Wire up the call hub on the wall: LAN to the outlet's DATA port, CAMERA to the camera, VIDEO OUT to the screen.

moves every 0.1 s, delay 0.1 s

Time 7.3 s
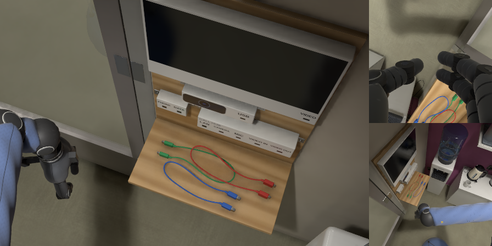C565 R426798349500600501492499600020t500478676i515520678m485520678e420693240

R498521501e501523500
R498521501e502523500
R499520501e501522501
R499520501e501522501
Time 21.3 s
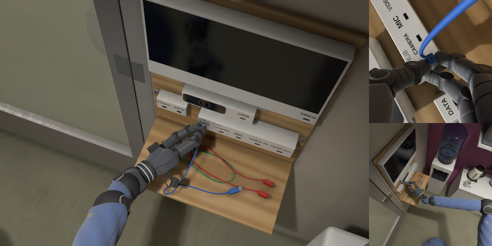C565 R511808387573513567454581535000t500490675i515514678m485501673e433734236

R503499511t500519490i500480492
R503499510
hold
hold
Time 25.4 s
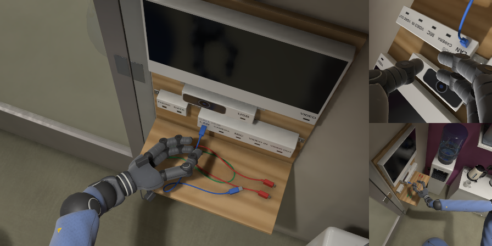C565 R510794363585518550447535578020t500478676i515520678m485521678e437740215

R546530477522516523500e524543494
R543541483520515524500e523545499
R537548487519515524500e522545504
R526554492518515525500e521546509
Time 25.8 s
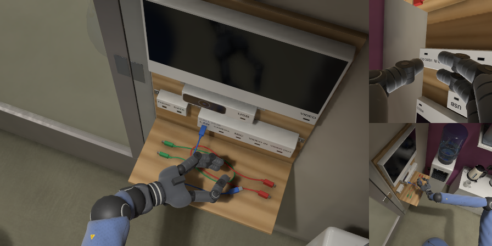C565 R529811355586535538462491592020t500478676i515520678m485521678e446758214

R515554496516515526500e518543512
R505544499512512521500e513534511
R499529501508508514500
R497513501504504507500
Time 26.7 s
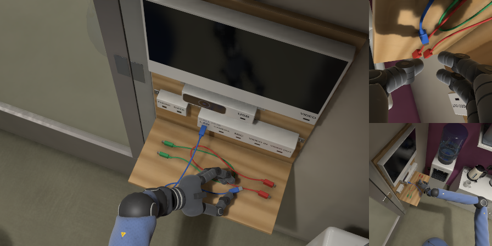C565 R533832353578554532488463592020t500478676i515520678m485521678e452774218

R503509495503509496500i500499500m500498500
R502507496503508496500t500502499i500497499m500497499
R500503498t500499500i500501500m500501500
R500500499500502499500t500502500i500498500m500499500
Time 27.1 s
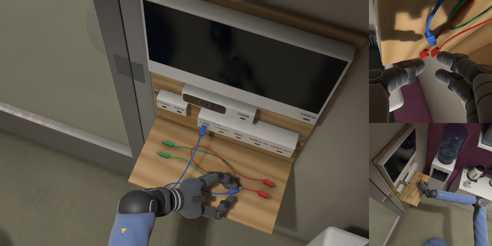C565 R534836351583550526496459591016t500480676i515518678m485519678e453776221

Rt500505499i500496499m500497499
Rt500506498m500496499
R499500502t500498501i500502501m500501501
R501505505
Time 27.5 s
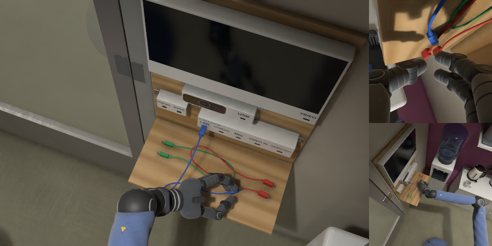C565 R535836350584549524497459591008t500485675i515515677m485516677e453776222

R503510509
R504512512e502508511
R504511512e502507511
R501510508e502508506
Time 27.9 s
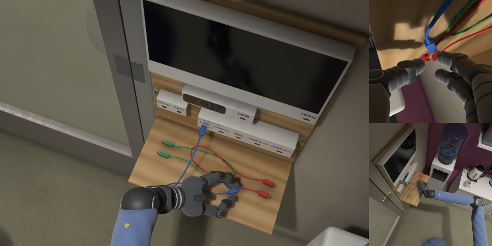C565 R536840353584549524497460591016t500480677i515518678m485518678e454778225

R500510501
R500506496
R501501494
R500501497
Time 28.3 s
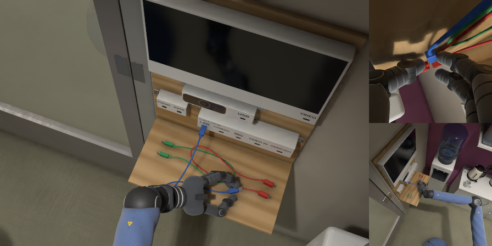C565 R537844354584549524497459591016t500480677i515519678m485518678e455781225

R498503501
hold
hold
hold
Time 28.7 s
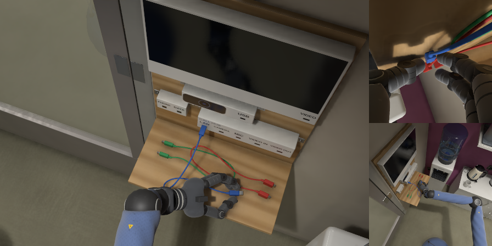C565 R537845354584549524497459591016t500480676i515519678m485518678e455781225

R500502503
R500503504
R500504503
R500505502t500503501i500495500m500495500
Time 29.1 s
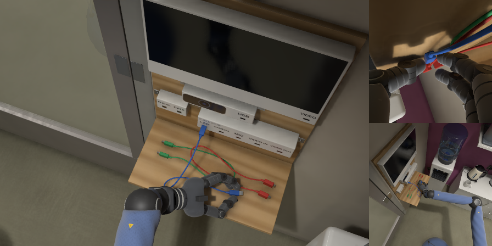C565 R537845354584549524497460591015t500481676i515519678m485518678e455781226

Rt500503501i500494500
R499505502t500503501m500494500
R499504502t500497501i500499499m500494500
Rm500494500
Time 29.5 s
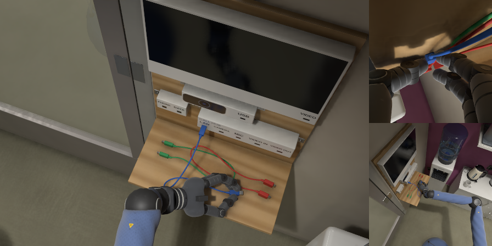C565 R537846354584549524497460591008t500485676i515517679m485514678e455782226

Rm500494500
Rm500494500
Rm500494500
Rt500503499i500495498m500496498
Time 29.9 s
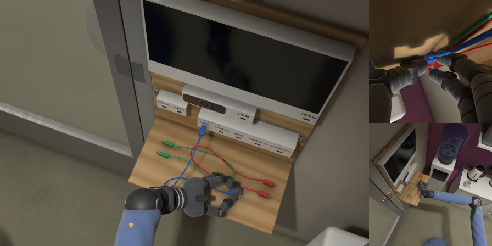C565 R537846354584549524497460591005t500485676i515517678m485507679e455782226

Rt500512496i500488496m500491495
Rt500520491i500481493m500486492
Rt500520490i500480492m500486492
Rt500519490m500488494
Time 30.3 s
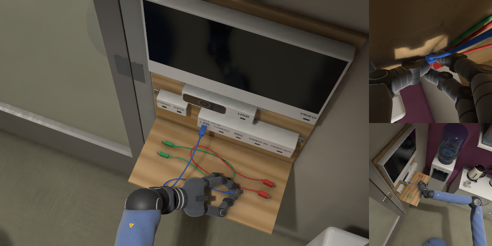C565 R538846354584549524497459591000t500488675i515517678m485500675e455782226

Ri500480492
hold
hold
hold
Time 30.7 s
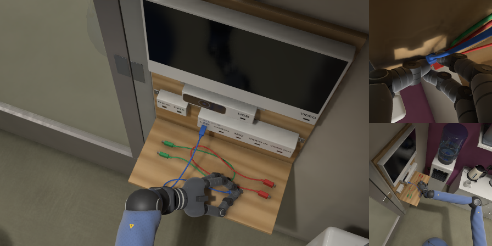C565 R538846354584549524497459591000t500489674i515516678m485499675e455782226

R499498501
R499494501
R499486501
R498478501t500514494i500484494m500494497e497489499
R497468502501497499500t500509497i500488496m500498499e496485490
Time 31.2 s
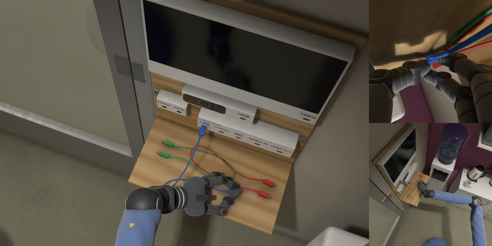C565 R538844354584549524497459591000t500489674i515516678m485498675e455781226

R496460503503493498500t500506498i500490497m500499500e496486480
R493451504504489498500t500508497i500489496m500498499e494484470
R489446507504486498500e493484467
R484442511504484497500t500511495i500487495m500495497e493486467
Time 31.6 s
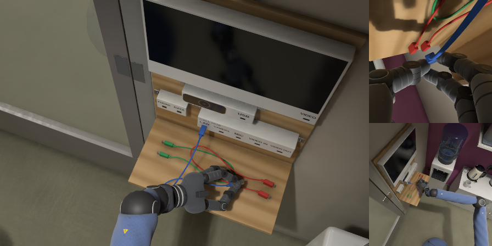C565 R535825356581546536486456589000t500488675i515517678m485500676e451771215

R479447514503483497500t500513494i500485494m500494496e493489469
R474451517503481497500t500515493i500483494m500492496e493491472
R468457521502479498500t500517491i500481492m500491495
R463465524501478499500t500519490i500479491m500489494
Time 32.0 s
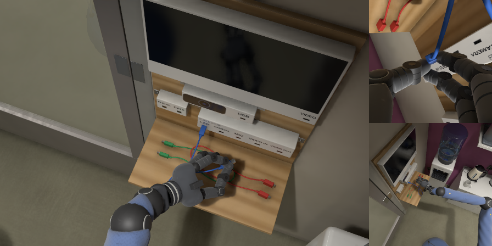C565 R527805361573541554466454582000t500489675i515517678m485499675e449766206

R458474529500476499500
R457489532498475500500e502506496
R458501534496474502500e504508504
R461515536495473504500e507514513
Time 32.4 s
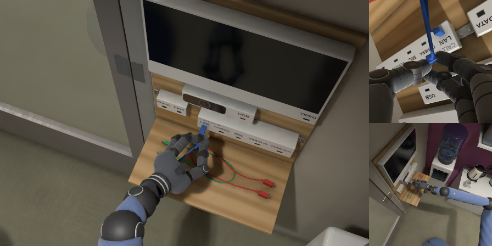C565 R510794373552541575440455567000t500490674i515515678m485499675e448766202

R468525534495475505500e509518518
R478523526496481504500e508516518
R485516516497487503500e506512514
R492508507e503507506
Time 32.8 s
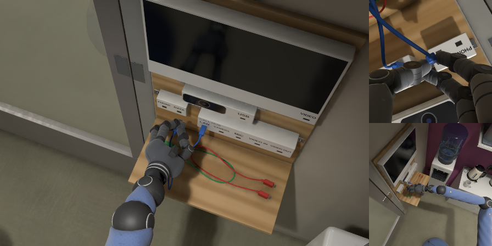C565 R497803387523549584424456547000t500490674i515516678m485499675e450770209

R497502503t500513494i500483493m500493497
R498500502500499500500t500507497i500487495m500497499
Rt500505498i500488496m500498500
hold
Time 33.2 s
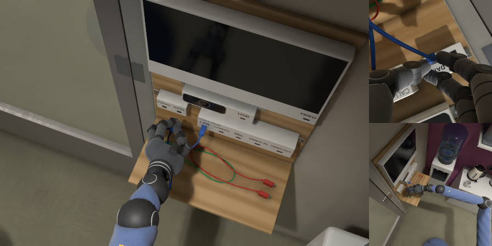C565 R495805388517550585422455543000t500489675i515517679m485499675e451771211

Rt500507497i500489496m500498499
hold
hold
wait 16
R500501506502505504500
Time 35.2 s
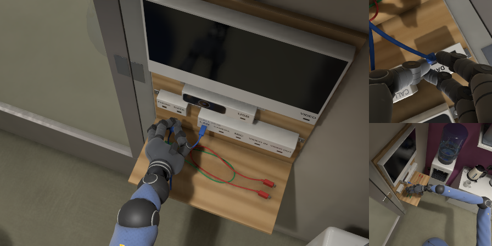C565 R495805388517550585422455543000t500488675i515516679m485499676e451771211

R500503510503509507500
R500503511502507505500t500509496i500488495m500497498
R501499509501503502500t500507497i500489496m500498499
R502498507
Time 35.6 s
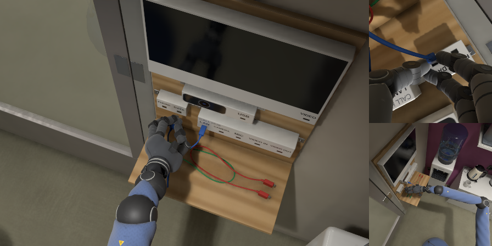C565 R495806392521549585429448548000t500488675i515516679m485499675e452774214

R501499507
R500500507t500508497
R500500506
R500499504
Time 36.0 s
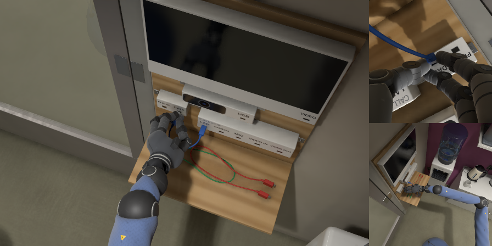C565 R496806394521549585429448548000t500488675i515516679m485500675e452774216

Rt500509497i500488496m500497499
Rt500511495i500486495m500495498
Rt500513494i500484494m500493497
Rt500515492i500483493m500492495
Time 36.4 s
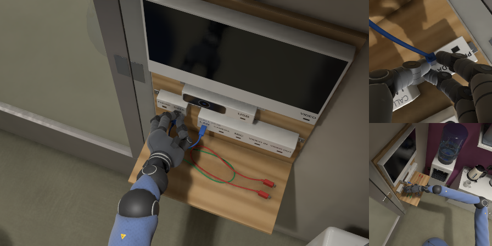C565 R496806394521549585429448548000t500488675i515516679m485499676e452774217

R500500503t500518491i500480492m500490494
R501500505t500519490i500479491m500489494
R501499507
R502499508t500518491
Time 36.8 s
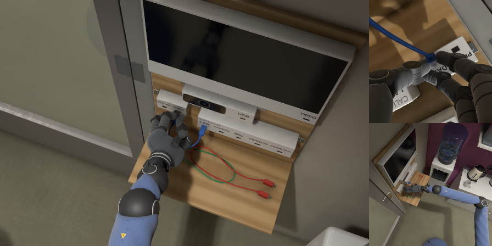C565 R497806395521549585429448548000t500489674i515516678m485498675e452774217

R502500508
R502500509
R502501510
R503501512
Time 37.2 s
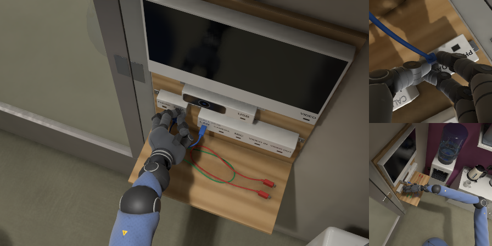C565 R497806396521549585429448548000t500489674i515516678m485498675e452774219

R502501510
hold
R501501509
hold
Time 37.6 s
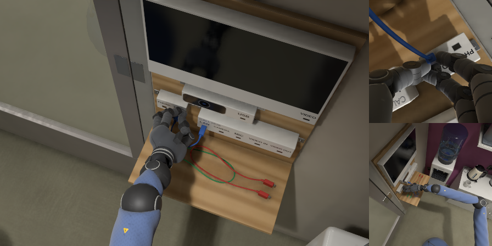C565 R498806397521549584429448548000t500489674i515516678m485497674e453774221

hold
R500500504e500500500
R498500500
R497500498
R497499498
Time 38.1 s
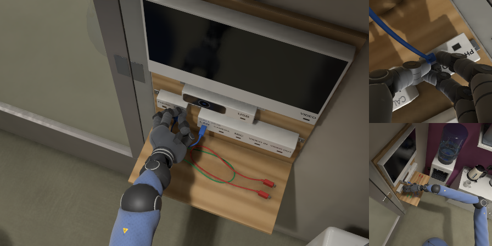C565 R498806397521549584429448548000t500489674i515516678m485498675e452773219

hold
hold
Rt500517491i500481492m500491495
Rt500508497i500491497m500496498
Rt500499500i500501500m500501500
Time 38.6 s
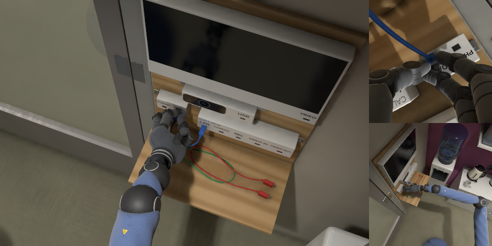C565 R498806397521549585429448548000t500489675i515516678m485498675e452773219

Rt500498500i500502500m500502500
Rt500497500i500503500m500503500
Rt500496500i500503499m500504500
Rt500492500i500507499m500514501
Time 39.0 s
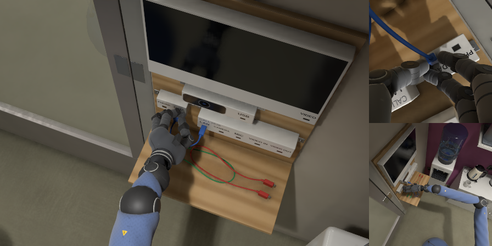C565 R497806396521549585429448548003t500485675i515520679m485501675e452773218

Rt500493501i500505499m500518502
Ri500501500m500517503
Rt500497501i500498500
R499498501t500498501m500508502
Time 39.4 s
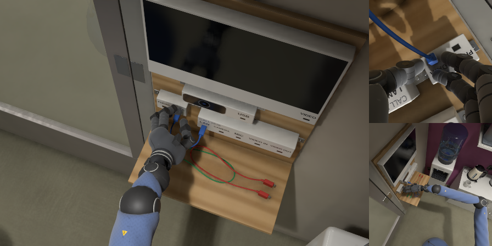C565 R497806396521549585429448548018t500479676i515523678m485515676e452773218

R499497501m500508502
R498494499m500509502
R497491496m500509503
R497487493m500507502
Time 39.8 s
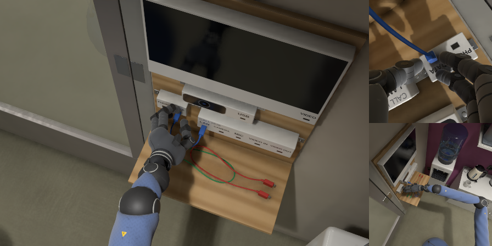C565 R497804395521549585429448548022t500477677i515522678m485522678e452773218

R497482489m500501500
R496478482500497499500t500501500m500498499
R497475472501491496500t500504498i500497499m500494498e495494472
R501477462501484493500t500501500i500501500m500499500e494497463
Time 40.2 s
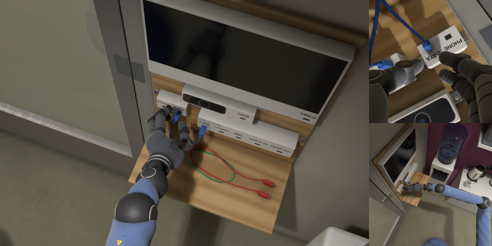C565 R496795387518548586425450543022t500478676i515522678m485523678e450769209

R504486454501478492500t500504499i500497499m500497499e495504461
R506500450500475492500t500507498i500494498m500495498
R509517450498473493500t500499501i500500501m500499501
R510529452497472495500t500499500i500501500m500499500
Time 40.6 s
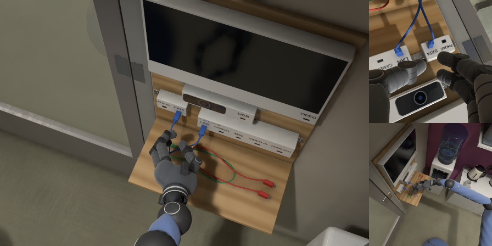C565 R498795366494548588410460515013t500484675i515518677m485519677e448771194

R511536455497473497500t500495502i500502502m500500502
R510537455496472499500m500499500
R508535454495471500500
R505529457495473501500
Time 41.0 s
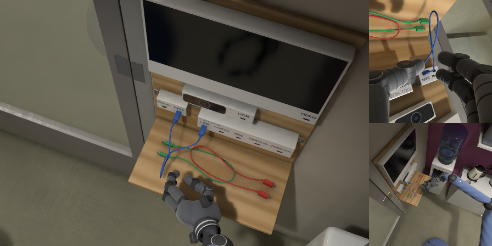C565 R501809348466551579409463484018t500479677i515520678m485520678e448772193

R503519467495479501500
R501510479496486501500
R499503491
R499501498
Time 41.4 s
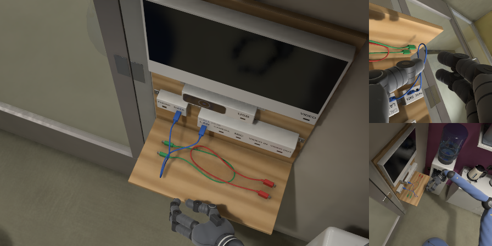C565 R502816335446554565416460463018t500479677i515520678m485519678e448765204

hold
hold
hold
hold
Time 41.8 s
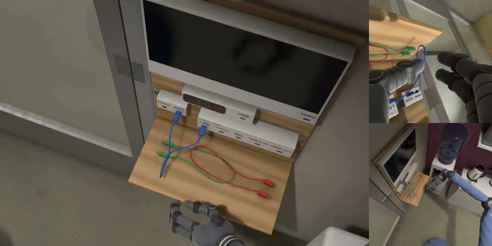C565 R502817335446554564416460463018t500479677i515520678m485519678e448764204

hold
R498498502
hold
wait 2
R505508508
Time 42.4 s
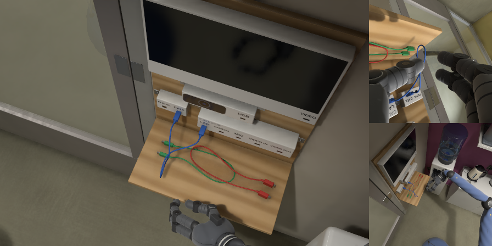C565 R502817335446555564416460463018t500479677i515520678m485519678e448764205

R513517518
R522530531
R526537539
R520536544500500500500
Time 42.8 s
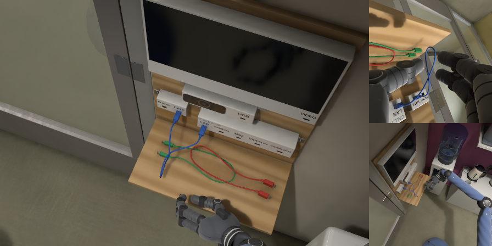C565 R509826344445554564417460463018t500479677i515520679m485519678e452772222

R509528547500498500500
R490515550500496499500
R473505554500493499500
R463498555500492499500
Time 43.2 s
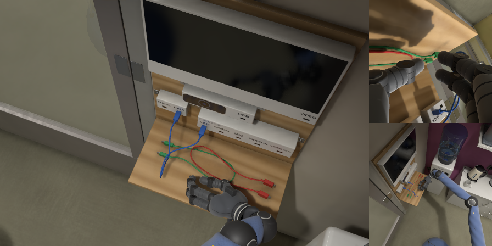C565 R512836362442554561418459459018t500479677i515520678m485519678e453778239

R460497555500492499500
R469496542500493500500
R479497527501495500500
R490498513
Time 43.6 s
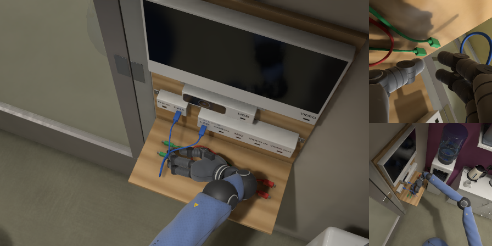C565 R497836383436555554424459450018t500479677i515520679m485519678e450778257

R496499504500500500500
hold
hold
hold
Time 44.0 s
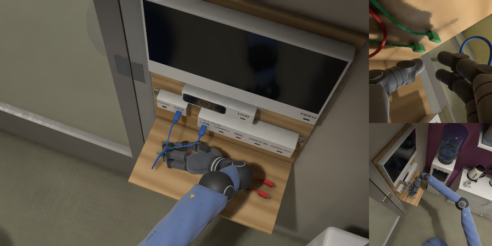C565 R495836386435555553424460448018t500479677i515520679m485519678e450779260

hold
R499498500
R500498499
hold
R499499500
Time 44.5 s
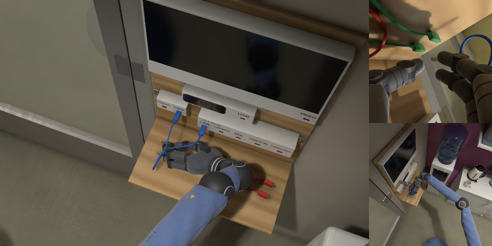C565 R495835386435555553424460448018t500479677i515520678m485519678e450779260

hold
hold
R493504500
R487510499
R485512499501499499500
